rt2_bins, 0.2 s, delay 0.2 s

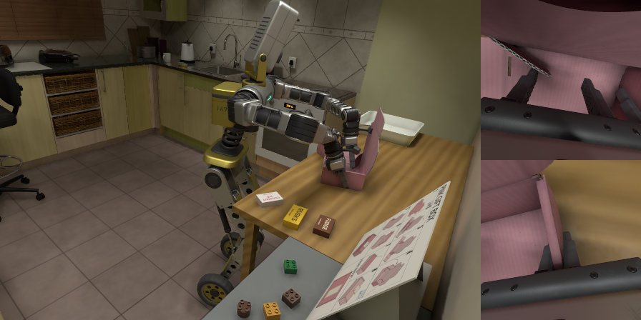R 488 -135 22, 49 -1 -87, -2 -100 0, 9. L 512 22 49, 25 -17 -95, -6 -98 17, 70. Base. Camera 352 -1273 611, -24 87 -44, 95 29 7

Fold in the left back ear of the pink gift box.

0 128 128 128 128 128 128 255 117 137 128 128 128 128 93 128 128 128
